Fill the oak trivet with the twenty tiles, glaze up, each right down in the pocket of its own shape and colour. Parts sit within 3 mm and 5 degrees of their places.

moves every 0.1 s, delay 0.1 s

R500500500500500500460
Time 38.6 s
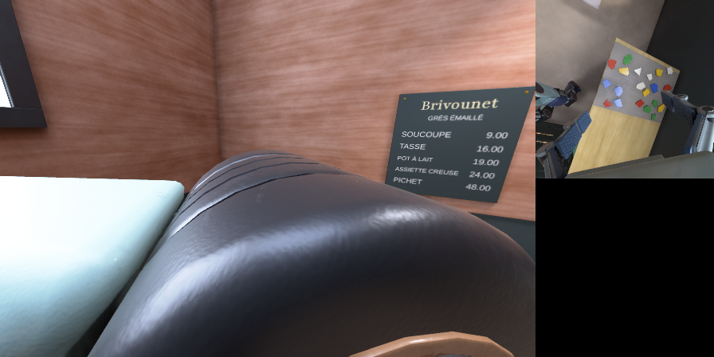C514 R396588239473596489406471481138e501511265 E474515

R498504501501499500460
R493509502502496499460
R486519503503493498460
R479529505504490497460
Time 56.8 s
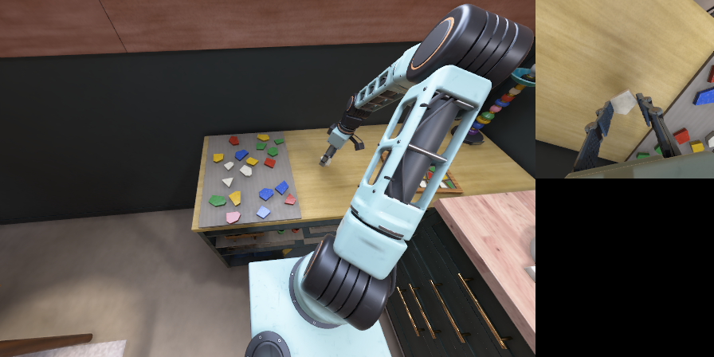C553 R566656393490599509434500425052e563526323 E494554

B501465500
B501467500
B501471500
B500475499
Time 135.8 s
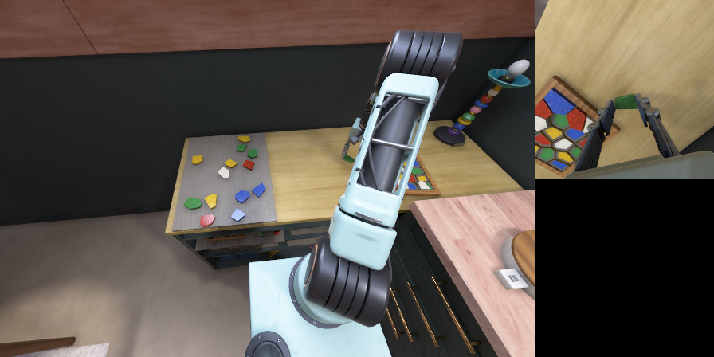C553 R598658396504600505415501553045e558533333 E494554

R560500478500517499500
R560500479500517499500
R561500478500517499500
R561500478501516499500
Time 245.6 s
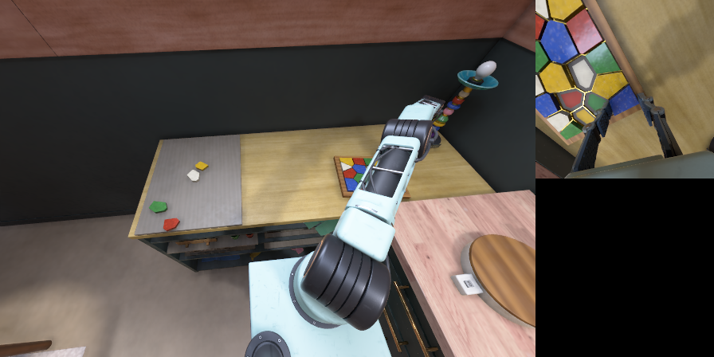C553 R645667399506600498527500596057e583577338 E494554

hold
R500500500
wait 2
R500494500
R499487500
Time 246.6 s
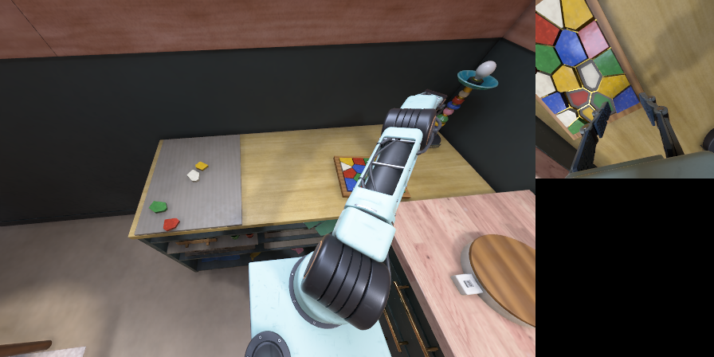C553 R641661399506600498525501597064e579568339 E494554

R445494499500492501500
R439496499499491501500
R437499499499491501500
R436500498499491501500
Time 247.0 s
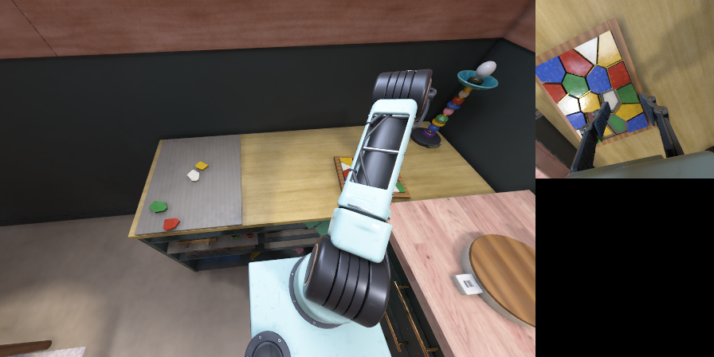C553 R619658399506600499514501599064e563549340 E494554

R436500498499491501500
R437500499499491501500
R437500499499491501500
R437500499499491501500
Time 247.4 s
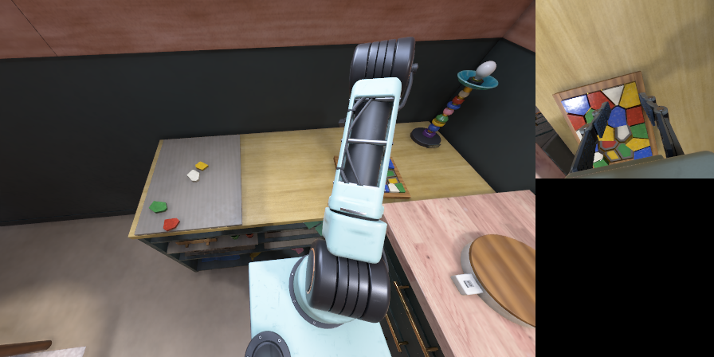C553 R591657398505600499500501600064e547537339 E494554

R436500499499491501500
R438500499499491501500
R436500499499491501500
R437500499500491501500
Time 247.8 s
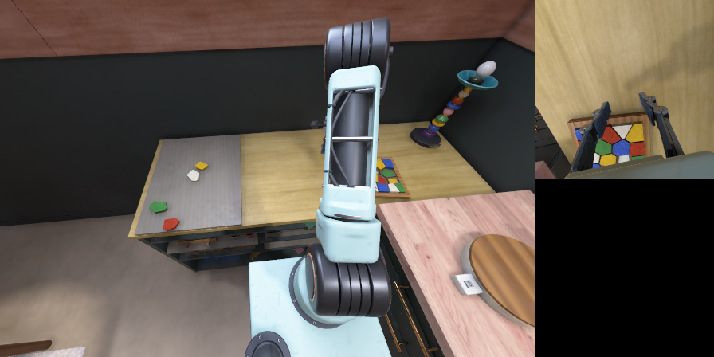C553 R564658398505600499486502599064e533531337 E494554

R436500499500491501500
R437500499499491501500
R437500499499491501500
R437500498500490501500
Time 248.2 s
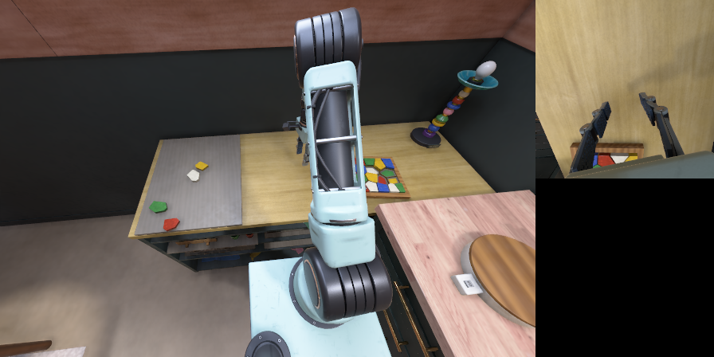C553 R536657398504600499473502596064e520529334 E494554

R437500498500490501500
R436500499500491501500
R437500499500491501500
R438500499500491501500
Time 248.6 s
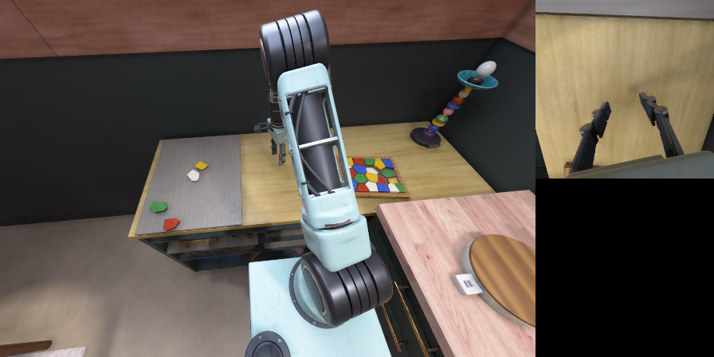C553 R508657397503600500459502591064e508529332 E494554

R438500499500491501500
R437500499500491501500
R438500499500491501500
R437500499500491501500
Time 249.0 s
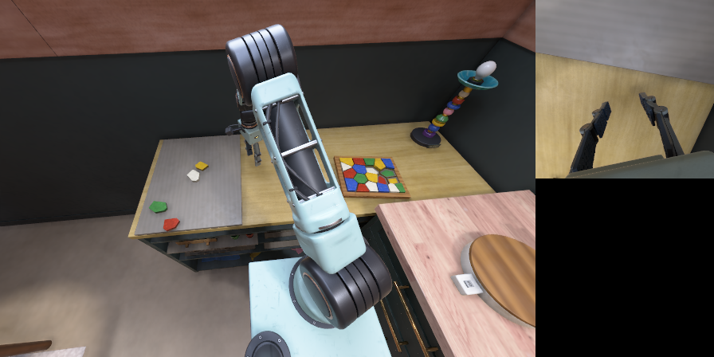C553 R481657397502600500447501585064e496533330 E494554

R437500499500491501500
R436500499501490501500
R437500500501491501500
R439500500500491501500
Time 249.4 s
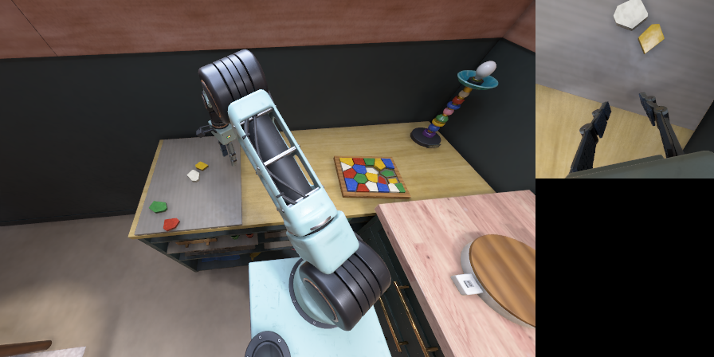C553 R453657397502600500436501576064e485541329 E494554

R443501499500492501500
R452503499501493501500
R463505500501494501500
R474507500500496501500
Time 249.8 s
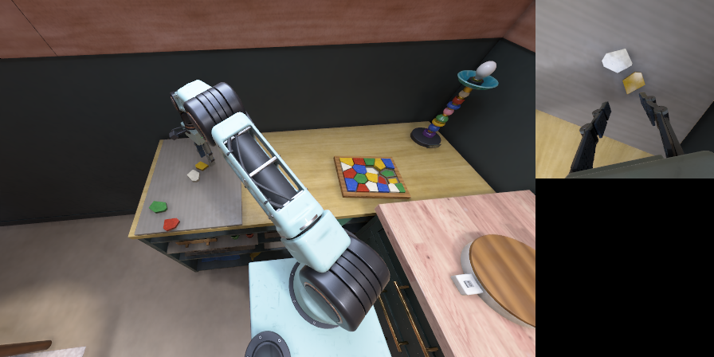C553 R429658396502600501427501568064e475555329 E494554

R486509501500498501500
R492510500
R497510500
R499508500
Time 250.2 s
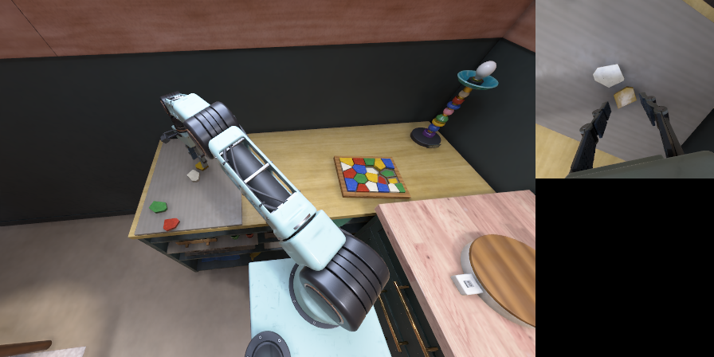C553 R421662396501600501424500565064e472564330 E494554

hold
hold
hold
R500505501500500500497
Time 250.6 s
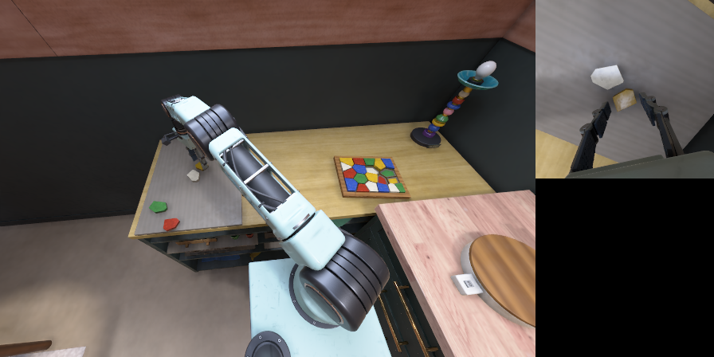C553 R421664396501600501424500565064e472565330 E494554

R501510501
R501511500
R500508500
hold
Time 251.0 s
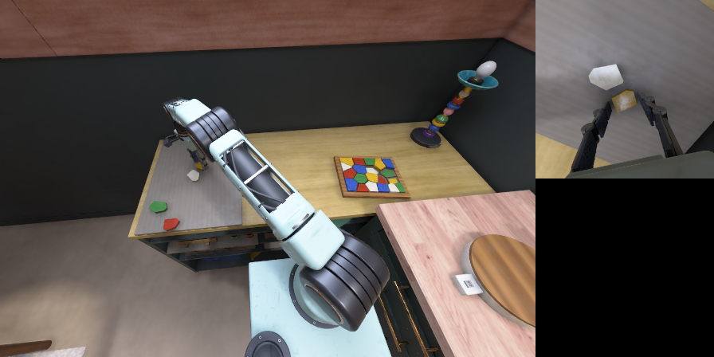C553 R421667396501600501424500565061e471567330 E494554

hold
hold
R500500500500500500479
hold
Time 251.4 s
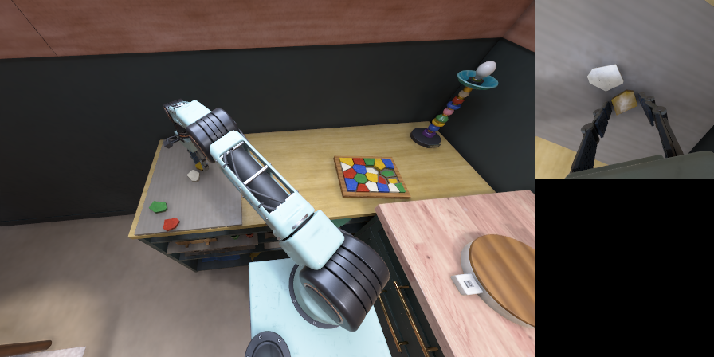C553 R421668396501600501424500565061e471568331 E494554

hold
hold
hold
hold
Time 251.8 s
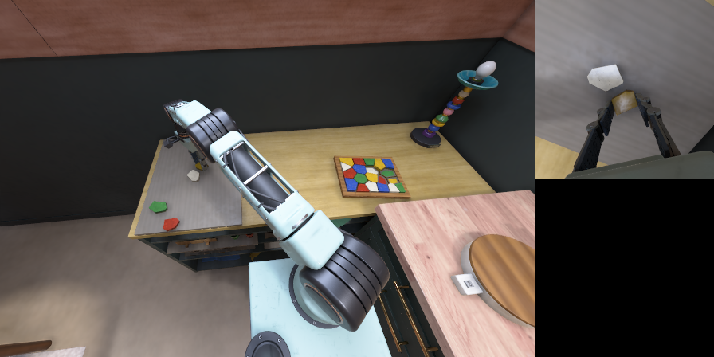C553 R421668396501600501424500565048e471568331 E494554

R500500500500500500490
hold
hold
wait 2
R500493500
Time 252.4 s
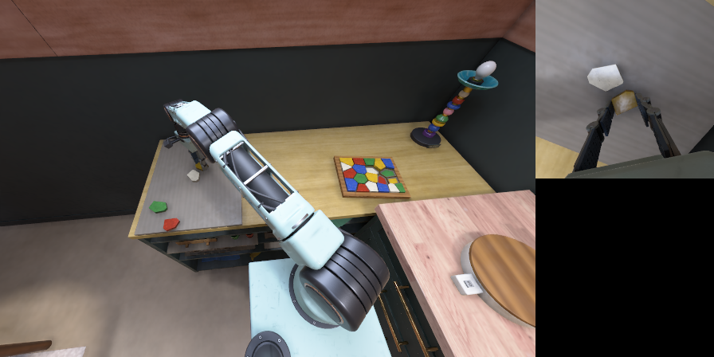C553 R421668396501600501424500565048e471568331 E494554

R501487500
R508482499500499500500
R517483498500498500500
R530485497500497500500
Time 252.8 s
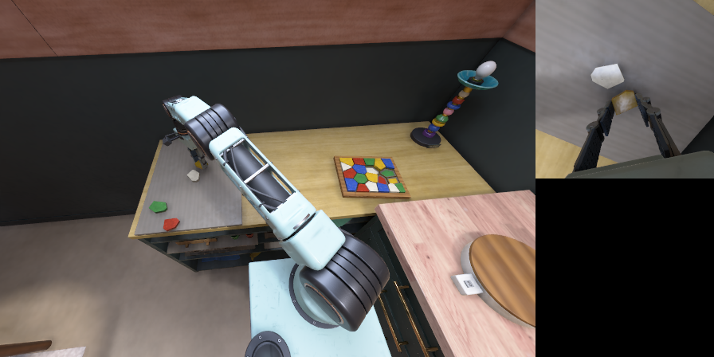C553 R422663396501600501424500565048e472563330 E494554

R543490496500496500500
R553494495500496500500
R560497494499495499500
R564498494499495499500
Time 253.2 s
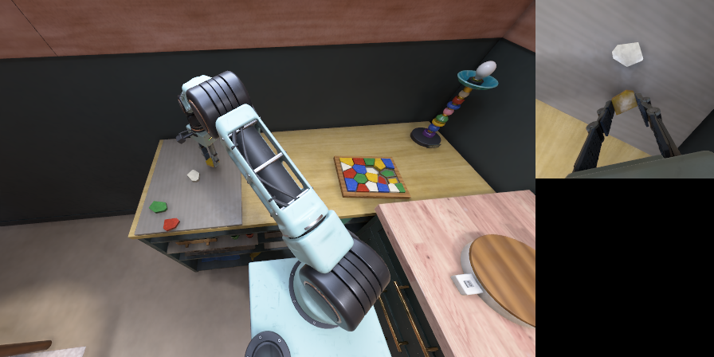C553 R439659395500600502420499560048e480546328 E494554

R562500494499495499500
R562500493500494499500
R562500494500494499500
R562500494499495499500
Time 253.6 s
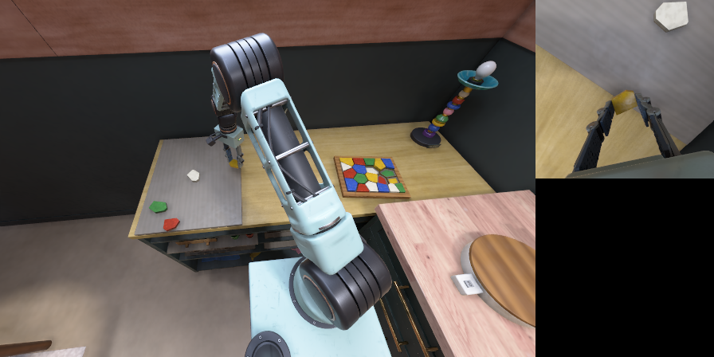C553 R467659392500600501415500553048e494533328 E494554

R563500494499495499500
R563500494500494500500
R563499494500494500500
R563500494499495499500
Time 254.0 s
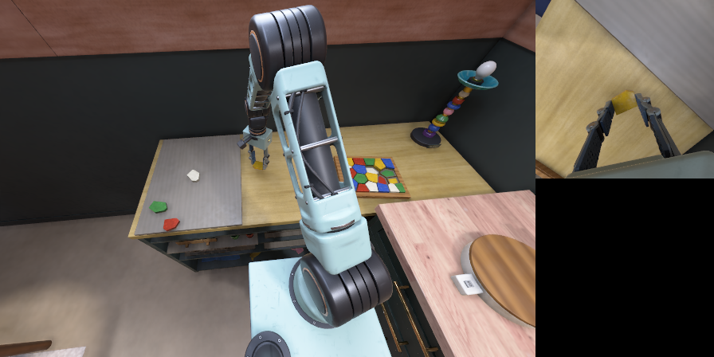C553 R494658389500600501411500546048e508525328 E494554

R561500495499495499500
R561500495500495499500
R562500494500495500500
R563500494500494500500
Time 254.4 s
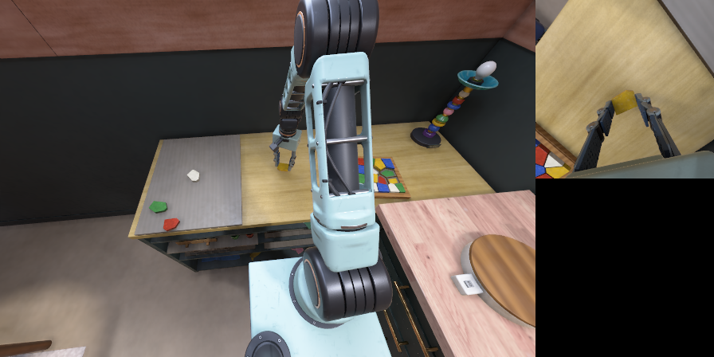C553 R521658387500600500408500539048e523522328 E494554

R563500494500494499500
R562500494500495499500
R562500494500495499500
R563500494500495500500
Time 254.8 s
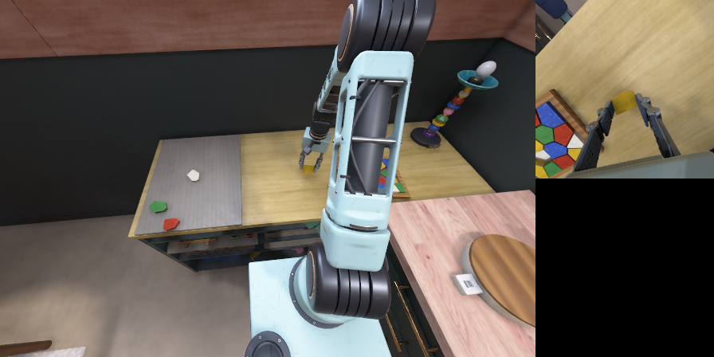C553 R549659384500600500405500531048e539521328 E494554

R563500495500494500500
R561500495500494499500e537507494
R562500494500495499500e537508494
R562499494500495500500e534510494
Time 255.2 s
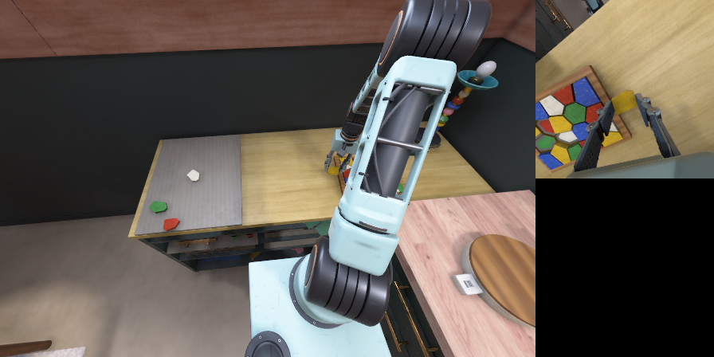C553 R576659381500600500402501522048e555523326 E494554

R562499494500495500500
R563500494500495499500
R563500494500494499500
R562500495501494499500
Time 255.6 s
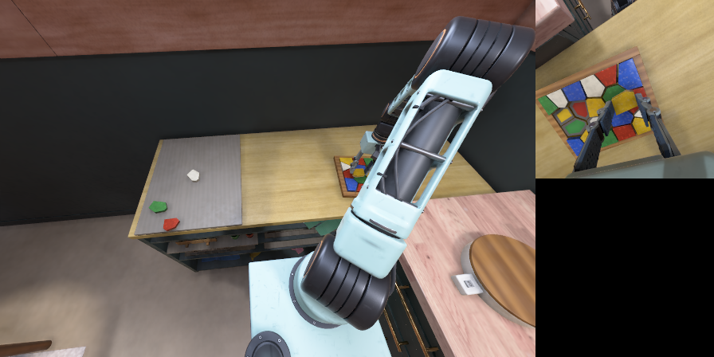C553 R603658378500600499401500515048e570529323 E494554

R561500495501495499500
R556500495500496499500
R548501495500496499500
R536503496500497499500
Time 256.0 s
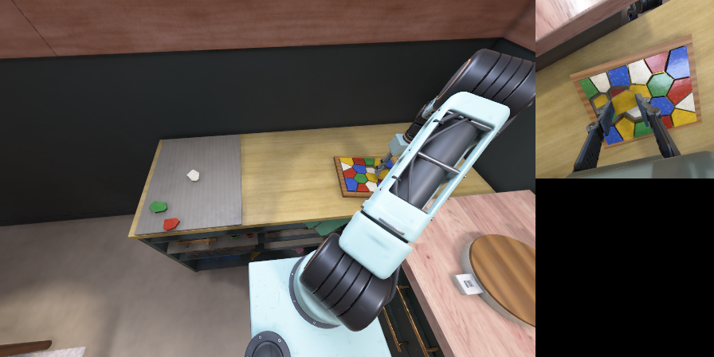C553 R629659376500600499400500507048e583538321 E494554

R526504497501498500500
R515505499
R507505500500499499500
R502505501
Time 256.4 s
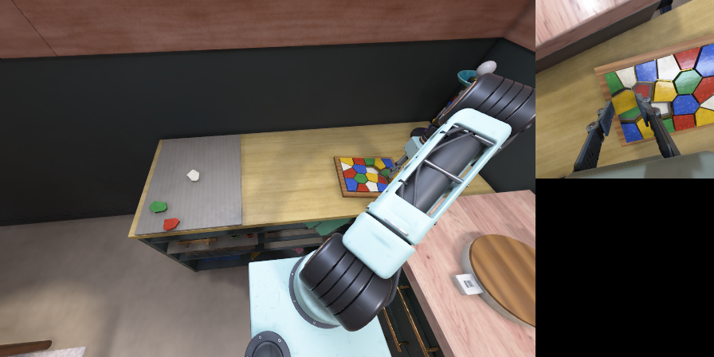C553 R642660374500600500400500503048e590545319 E494554

R500504501
hold
hold
hold
